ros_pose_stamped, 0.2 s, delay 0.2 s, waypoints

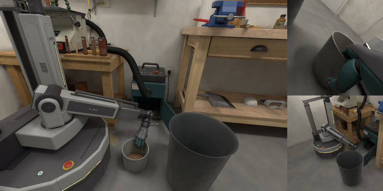R 515 136 96, -6 -19 -98, -23 -95 20, 38, tips 15 21 122, 21 74 123, 4 74 123, -12 75 120, -28 76 107. Camera 570 -532 842, -8 89 -45, 99 11 4
pose: {position: {x: 0.5151, y: 0.1364, z: 0.0960}, orientation: {x: 0.988, y: -0.116, z: -0.016, w: 0.098}}
gripper: {position: 0.0378}
thumb: {thumb_x: 0.0148, thumb_y: 0.0210, thumb_z: 0.1220}
index: {index_x: 0.0212, index_y: 0.0739, index_z: 0.1231}
middle: {middle_x: 0.0041, middle_y: 0.0737, middle_z: 0.1230}
ring: {ring_x: -0.0124, ring_y: 0.0751, ring_z: 0.1198}
little: {little_x: -0.0279, little_y: 0.0764, little_z: 0.1074}

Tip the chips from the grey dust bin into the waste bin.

pose: {position: {x: 0.5151, y: 0.1365, z: 0.0961}, orientation: {x: 0.988, y: -0.116, z: -0.016, w: 0.098}}
gripper: {position: 0.0249}
thumb: {thumb_x: 0.0148, thumb_y: 0.0270, thumb_z: 0.1220}
index: {index_x: 0.0212, index_y: 0.0654, index_z: 0.1232}
middle: {middle_x: 0.0041, middle_y: 0.0675, middle_z: 0.1230}
ring: {ring_x: -0.0124, ring_y: 0.0673, ring_z: 0.1198}
little: {little_x: -0.0279, little_y: 0.0691, little_z: 0.1075}
